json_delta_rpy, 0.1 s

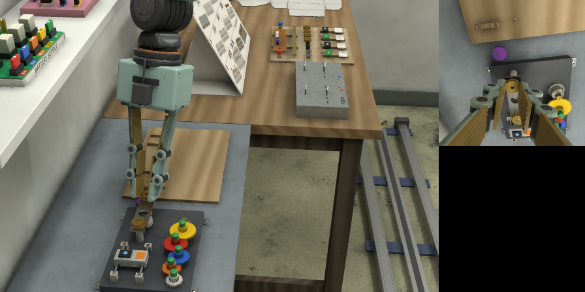R 782 -44 83, 8 31 -95, -97 26 0, 22. Base. Camera 542 870 759, 9 -84 -53, -99 -10 0

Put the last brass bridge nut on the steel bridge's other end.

{"arm": {"position": {"x": 0.3, "y": -0.1, "z": 0.4}, "rotation": {"roll": 0.0, "pitch": 0.2, "yaw": 0.0}, "grip": 0.18}}
